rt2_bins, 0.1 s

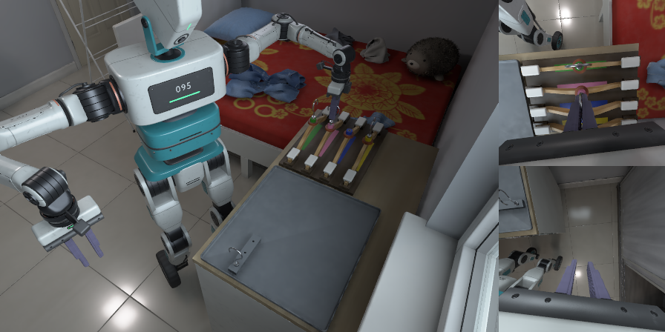R 398 -404 1028, 0 0 -100, 17 -99 0, 26. L 224 580 941, 0 0 -100, -47 88 0, 3. Base. Camera 988 -308 1772, -60 38 -70, 55 84 -2

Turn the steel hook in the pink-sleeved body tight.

0 128 128 128 128 128 128 203 128 128 128 128 128 87 255 128 128 128
